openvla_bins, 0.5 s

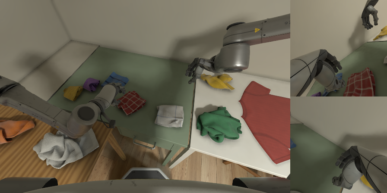R 220 -94 617, -26 56 79, 9 -80 59, 34, tips 14 25 134, 25 76 135, 7 76 135, -11 76 132. L -121 1 609, 17 13 98, -28 96 -8, 32, tips 15 -27 134, 25 -75 135, 6 -74 135, -12 -75 132. Base. Head 0 53. Camera 1394, 0 -59 -80

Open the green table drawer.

128 128 128 128 128 128 84 128 128 128 128 128 128 128 128 128 128 128 128 133 132 125 128 128 128 78 128 128 128 128 128 128 128 128 128 128 128 128 128 128 128 128 128
